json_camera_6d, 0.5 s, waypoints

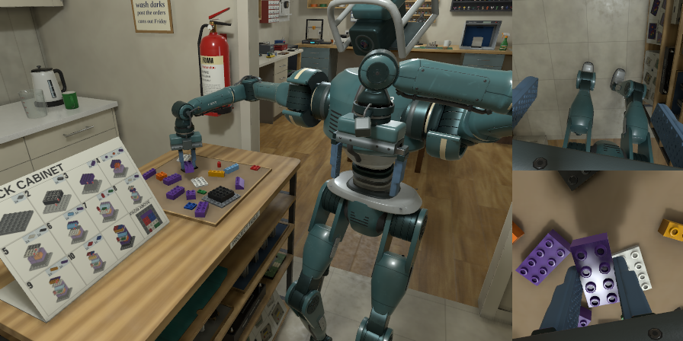R -255 -22 1315, 1 90 44, 95 -14 28, 30. L 209 18 680, 1 90 43, -77 -27 58, 110. Base. Camera 613, -1 -90 -43
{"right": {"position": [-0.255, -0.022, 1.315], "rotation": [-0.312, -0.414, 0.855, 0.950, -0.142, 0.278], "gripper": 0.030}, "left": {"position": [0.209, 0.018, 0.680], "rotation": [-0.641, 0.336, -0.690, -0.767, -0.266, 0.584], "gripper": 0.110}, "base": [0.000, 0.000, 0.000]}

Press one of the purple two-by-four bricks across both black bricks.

{"right": {"position": [-0.142, 0.014, 1.219], "rotation": [-0.695, -0.300, 0.653, 0.718, -0.306, 0.625], "gripper": 0.001}, "left": {"position": [0.209, 0.019, 0.680], "rotation": [-0.641, 0.336, -0.690, -0.767, -0.266, 0.583], "gripper": 0.110}, "base": [0.000, 0.000, 0.000]}
